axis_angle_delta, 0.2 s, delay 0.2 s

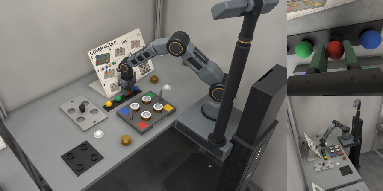R 539 219 928, 1 1 -100, -2 -100 -1, 35. Base. Camera -421 1027 1967, 54 -53 -65, -70 -72 1

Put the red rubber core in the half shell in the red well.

position: -7.2 2.0 4.2; rotation: -0.59 0.74 0.31 0.1; gripper: 2.9
base: 0.0 0.0 0.0
